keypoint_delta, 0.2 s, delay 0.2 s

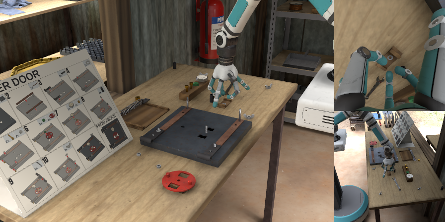R 223 669 1475, 0 100 0, -71 0 70, 26, tips 0 -21 132, 112 -36 130, 12 17 132, -13 17 132, -113 -37 129. Base. Camera 704, -1 44 90, 100 3 0

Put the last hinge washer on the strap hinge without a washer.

R500521501494500507508500492t500507497i498501502m497495497r504494497l505502504
